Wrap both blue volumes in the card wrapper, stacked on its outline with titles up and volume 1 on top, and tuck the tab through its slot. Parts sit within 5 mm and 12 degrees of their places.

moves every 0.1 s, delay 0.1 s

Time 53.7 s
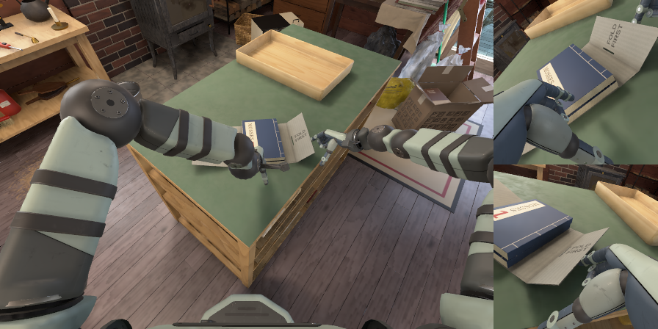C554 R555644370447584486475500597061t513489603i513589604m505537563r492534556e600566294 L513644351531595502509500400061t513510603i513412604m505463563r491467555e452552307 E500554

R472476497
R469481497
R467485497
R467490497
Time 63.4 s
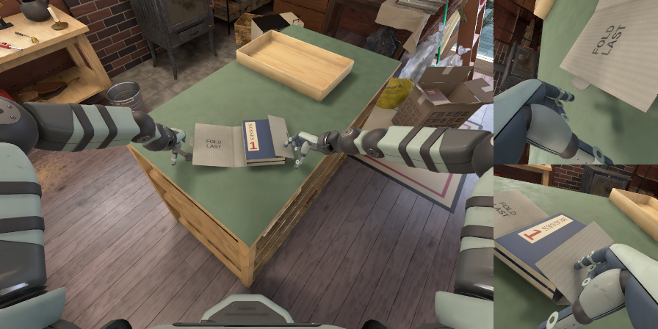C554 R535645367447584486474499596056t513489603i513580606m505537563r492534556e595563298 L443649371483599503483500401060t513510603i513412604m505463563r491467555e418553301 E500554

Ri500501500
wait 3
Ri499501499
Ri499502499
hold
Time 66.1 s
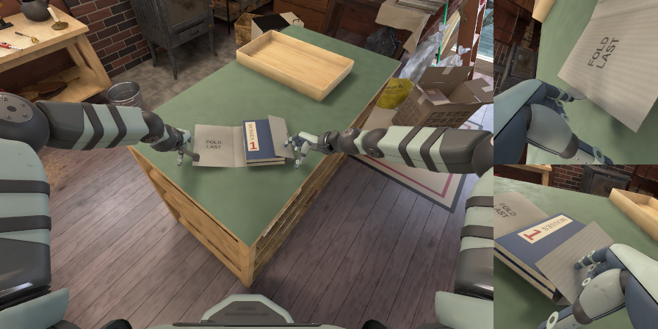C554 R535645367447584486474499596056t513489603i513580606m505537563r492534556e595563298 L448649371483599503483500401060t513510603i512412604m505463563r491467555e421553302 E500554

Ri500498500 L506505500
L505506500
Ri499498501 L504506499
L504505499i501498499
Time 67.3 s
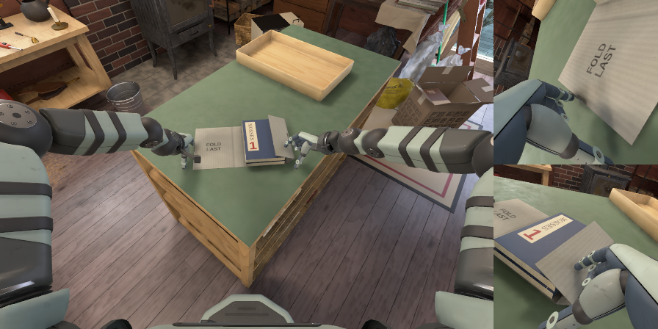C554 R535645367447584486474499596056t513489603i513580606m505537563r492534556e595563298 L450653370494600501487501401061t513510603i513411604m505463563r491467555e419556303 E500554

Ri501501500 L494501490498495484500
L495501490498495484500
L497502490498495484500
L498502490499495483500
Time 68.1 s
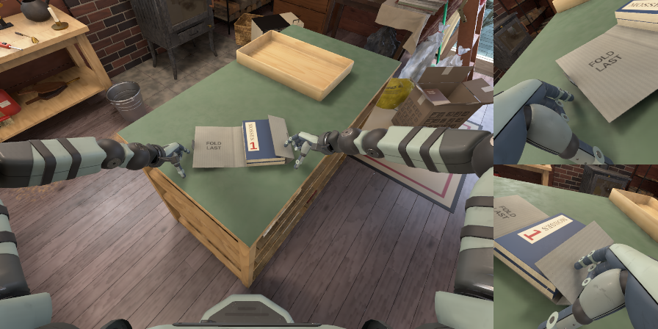C554 R535645367447584486474499597057t513489603i513580605m505537563r492534556e595563298 L449654362542591499502498400061t513510603i512411604m505463563r491467555e399565292 E500554

Ri500498501 L502502492499496484500
Ri499498501 L501501492499496485500
Ri499497501 L501500494499497489500
Ri499498500 L502500496500498493500
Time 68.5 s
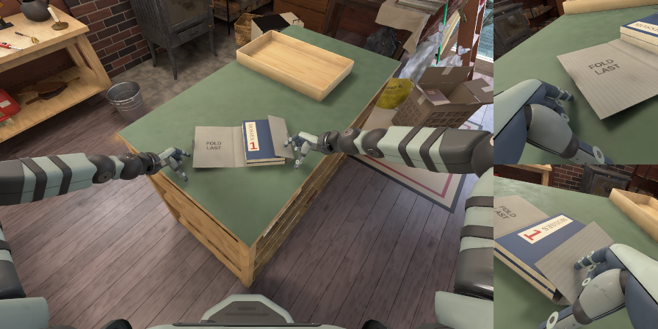C554 R535645367447584486474499596056t513489603i513580606m505537563r492534556e595563298 L450655359561579501508495400061t513510603i512411604m505463563r491467555e394571287 E500554

hold
Ri500499500 L501500499500500499500
Ri501500500 L500499499
Ri501500500
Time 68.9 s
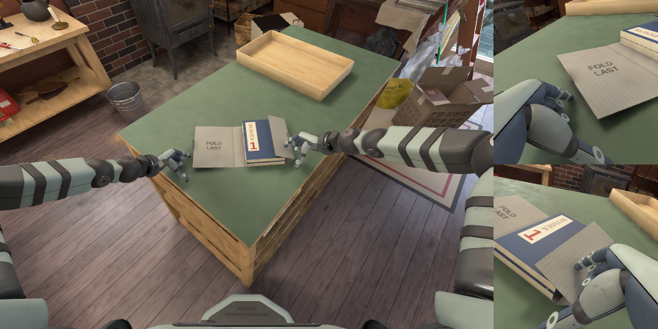C554 R535645367447584486474499596056t513489603i513579606m505537563r492534556e595563298 L451655359564576502509495400061t513510603i512411604m505463563r491467555e393573286 E500554

hold
hold
Ri499500500
hold
hold
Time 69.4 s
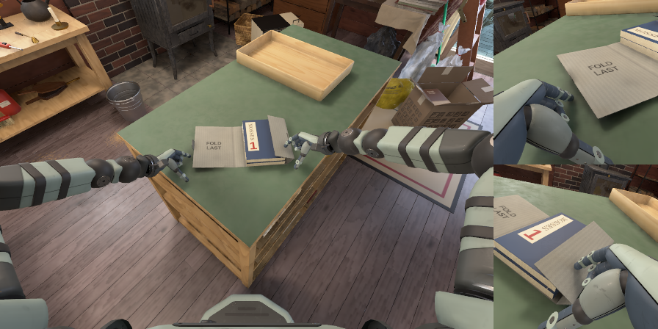C554 R535645367447584486474499596056t513489603i513580606m505537563r492534556e595563298 L451655359564576502508495400061t513510603i512411604m505463563r491467555e393572286 E500554

hold
hold
hold
L502500499500500499500
L504500499500500498500
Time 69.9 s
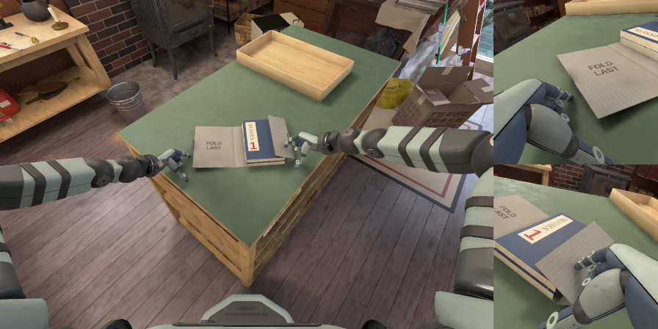C554 R535645367447584486474499596056t513489603i513580606m505537563r492534556e595563298 L451655359565576502508495400061t513510603i512411604m505463563r491467555e393572286 E500554

L507499500500500497500
Ri500501500 L509498500500499497500
L510494500
L510489499
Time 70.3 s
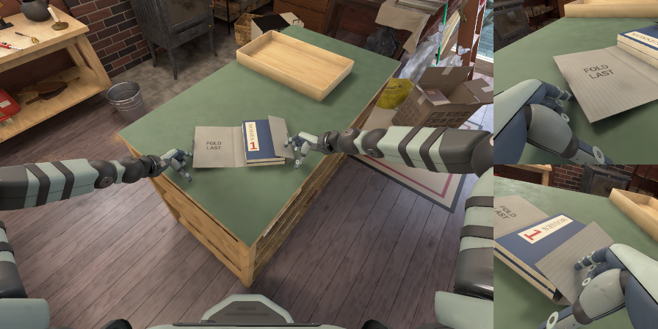C554 R535645367447584486474499596056t513489603i513580606m505537563r492534556e595563298 L454654359567574502509494401061t513510603i512411604m505463563r491467555e394573287 E500554

L511481500499501501500
L513474500498501501500
Ri501501499 L517468501497500502500i501500500
Ri501502499 L518467501495500504500
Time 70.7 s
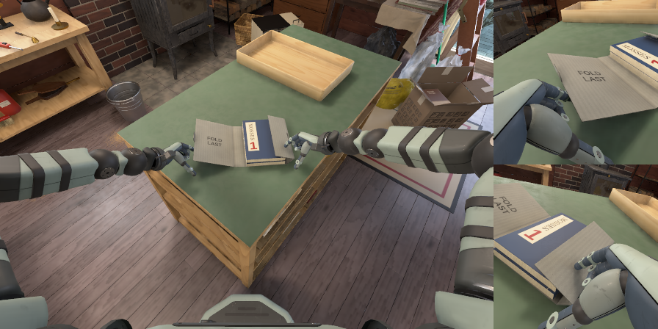C554 R535645367447584486474499596057t513489603i513580606m505537563r492534556e595563298 L458647360567574501508493401061t513510603i512411604m505463563r491467555e394569287 E500554

L521465502494501504500i501500500
Ri500501500 L524467501494501504500
L525469502495500504500
Ri499499500 L527471502496501503500i501497499
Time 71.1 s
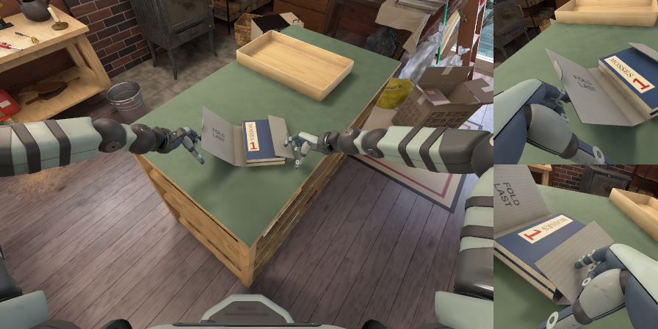C554 R535645367447584486474499596057t513489603i514581605m505537563r492534556e595563298 L468632361562578494509485402060t513510603i513413605m505463563r491467555e399558290 E500554

L530475502497501502500e522486512
Ri499498501 L532479502498500502500
L535483502499500501500i500497499
Ri500497501 L537486502i500497499
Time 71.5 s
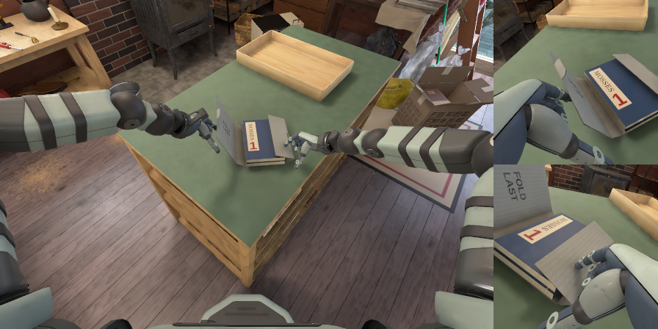C554 R535645367447584486474499596057t513489603i513581605m505537563r492534556e595563298 L479623362560579490509481402060t513510603i513412604m505463563r491467555e408550295 E500554

L537492501
Ri500498500 L538495502
Ri500499500 L538500502i500499500
Ri500500499 L538504502
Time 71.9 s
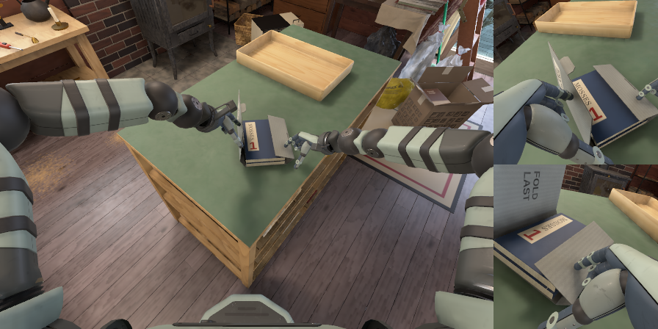C554 R535645367447584486474499597056t513489603i513580606m505537563r492534556e595563298 L497619363560579490509481402062t513510603i513409603m505463563r491467555e420547300 E500554

L536510502i499500500
L534514501i499500500
Ri500500501 L530518501
Ri500499501 L527521501i500501500
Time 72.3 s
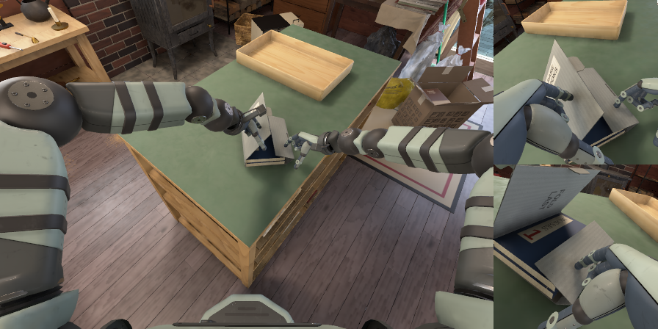C554 R535645367447584486474499596057t513489603i513580605m505537563r492534556e594563298 L510623364560579490509481402062t513510603i513410603m505463563r491467555e433550305 E500554

Ri500498501 L521524501
L516525501e517522506
L511523500e512522505
R500499498499501499500i500499500 L506520499i500501501
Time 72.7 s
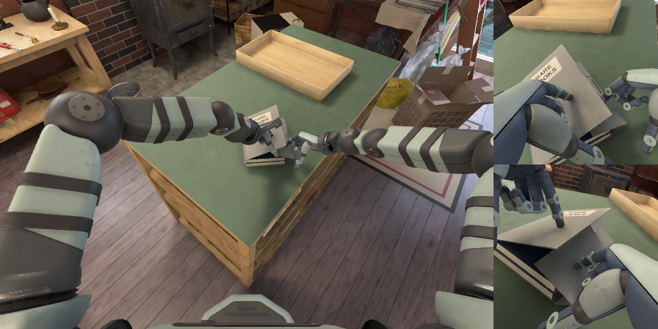C554 R535645367447584486474499596056t513489603i513580606m505537563r492534556e594563298 L521634365560579490509481402061t513510603i513411603m505463563r491467555e443557309 E500554

R503498498 L503514499
R507498499499502498500i500500499 L500509499
R513499502498504497500i500503499 L500503499
R516502505497506495500i500508498
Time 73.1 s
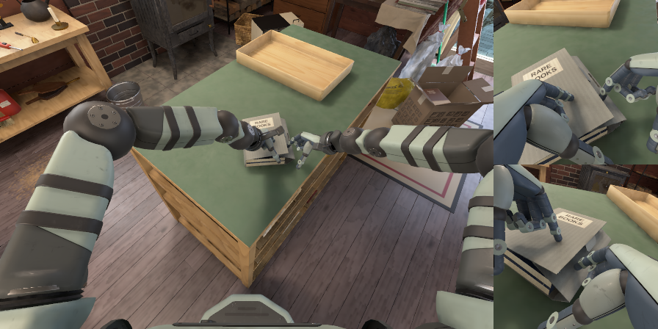C554 R538645367449585486476501597056t513489603i513579606m505537563r492534556e595562298 L522640365560579490509481402061t513510603i513411604m505463563r491467555e445562310 E500554

R516508506495507492500i500509499 L499501499
R513512506493507491500
R504512505492506492500
R496510502493505494500
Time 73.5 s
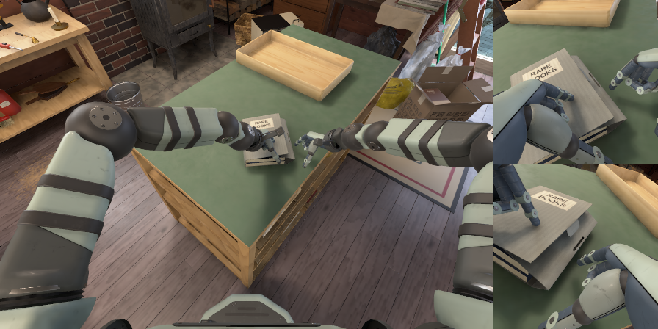C554 R544649370456588484487512598061t513489603i513589604m505537563r492534556e592560299 L523640366560579490509481402061t513510603i513411604m505463563r491467555e446563310 E500554

R489503501495503495500
R487496500 L499499498
R488491499499500499500
R492491498
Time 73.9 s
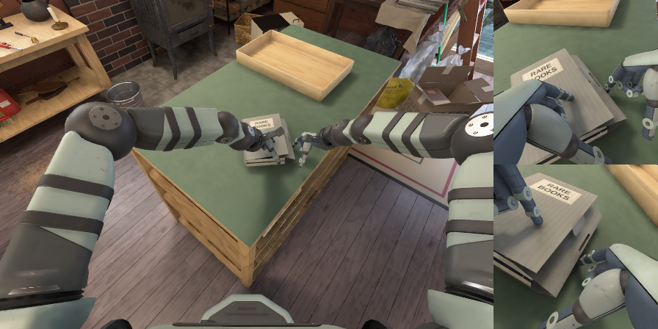C554 R541650370461590480491519598061t513489603i513589604m505537563r492534556e586559302 L523640365560579490509481402061t513510603i513411604m505463563r491467555e446563309 E500554

R495492499
R497494499
hold
Ri500501500
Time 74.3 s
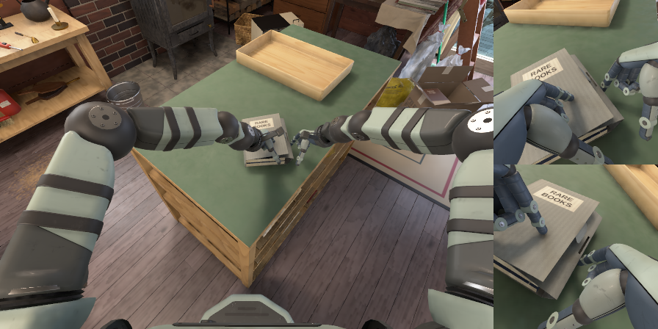C554 R539647370461590479491519598061t513489603i513589604m505537563r492534556e585557302 L523640365560579490509481402061t513510603i513411604m505463563r491467555e446563310 E500554

R499499499
hold
Li501500500
hold
R498499499
R497498498 L499500499
R497498498 L499501499
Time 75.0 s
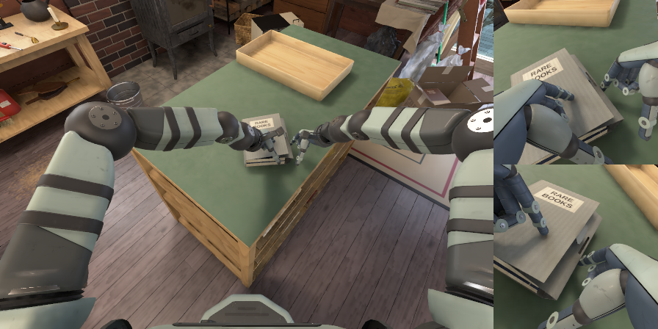C554 R538647370461590479491519598061t513489603i513589604m505537563r492534556e585557302 L523640365560579490509481402061t513510603i514411604m505463563r491467555e446563310 E500554

R497498499 L499502499i499500500
R497498499
hold
hold
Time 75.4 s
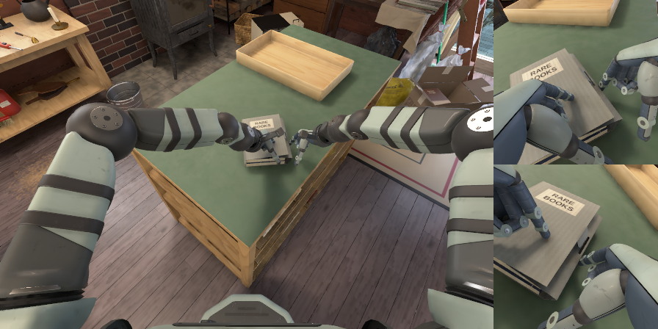C554 R538647370461590479491519598061t513489603i513589604m505537563r492534556e584557303 L523641365560579490509481402061t513510603i513411604m505463563r491467555e446563310 E500554

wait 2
Li499501499
hold
L498499498
Li500501500
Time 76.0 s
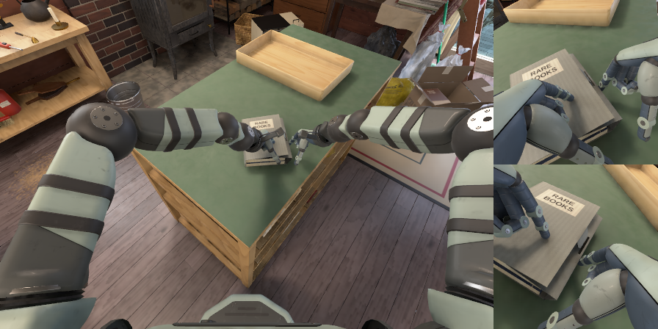C554 R538646370461590479491519598061t513489603i513589604m505537563r492534556e584557303 L522641365560579490509481402061t513510603i513412603m505463563r491467555e446563310 E500554

Li500504502
Li500505502
Li500507502
Li500506502
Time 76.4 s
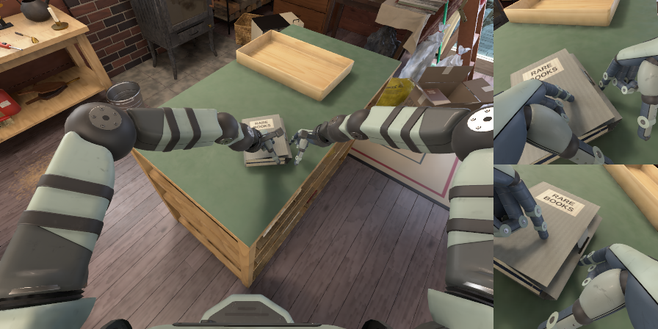C554 R538646370461590479491519598061t513489603i513589604m505537563r492534556e584557303 L522641365560579490509481402059t513510603i513414604m505463563r491467555e445563310 E500554

Li500505501
Li500504501
R498499499 L500500499
hold
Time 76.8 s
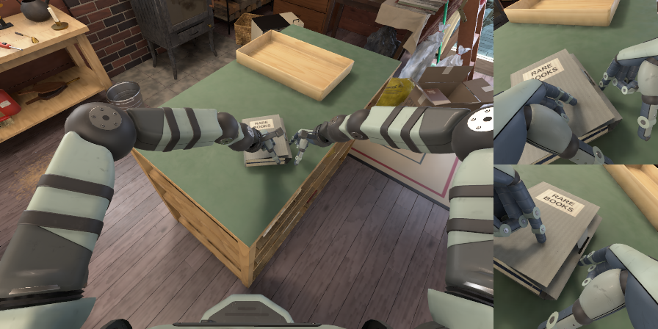C554 R538646370461590479491519598061t513489603i513589604m505537563r492534556e584557303 L522641365560579490509481402056t513510603i513420606m505463563r491467555e445563310 E500554

R498499499 L499501498
R498499498 L499502498
L499502499
L499502499i501500500
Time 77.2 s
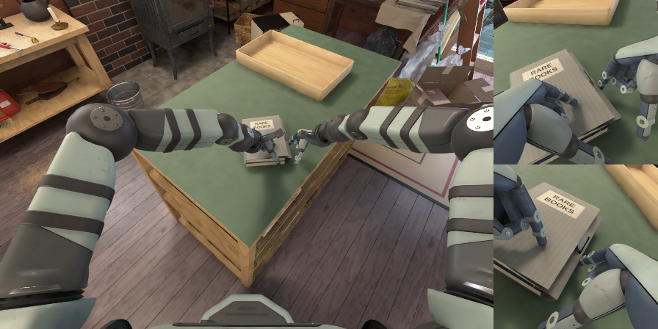C554 R537646370461590479491519598061t513489603i513589604m505537563r492534556e584557303 L522642365560579490509481402056t513510603i513421606m505463563r491467555e445563310 E500554

Ri501500500 L499502499
Li500499500
Li500498500
Ri500501500 L500500499
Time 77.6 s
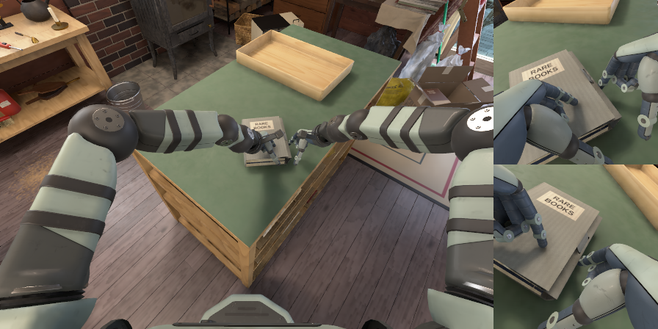C554 R537646370461590479491519598060t513489603i513588604m505537563r492534556e584557303 L522643365560579490509481402056t513510603i514421606m505463563r491467555e446564310 E500554

hold
Li499498499
hold
Ri500501500 Li499497499
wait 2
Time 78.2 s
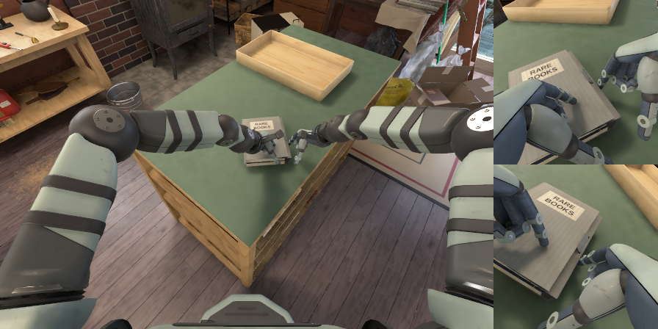C554 R537646370461590479491519598061t513489603i513589604m505537563r492534556e584557303 L523643365560579490509481402057t513510603i513418605m505463563r491467555e446564310 E500554

hold
hold
hold
Li499500500
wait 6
Li500499499
hold
hold
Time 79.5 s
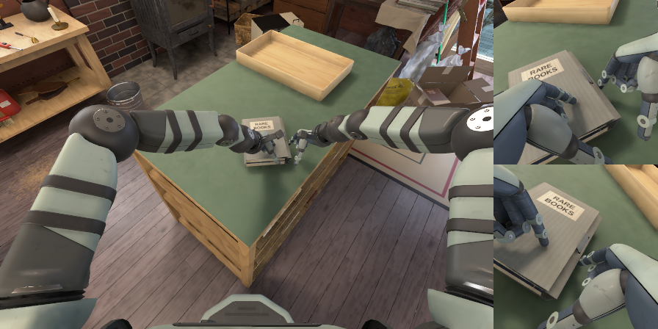C554 R537646370461590479491519598061t513489603i513589604m505537563r492534556e584557303 L523643365560579490509481402057t513510603i513418605m505463563r491467555e446564310 E500554

hold
Li500502501
Li500503501
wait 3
L499499498i499502501
hold
hold
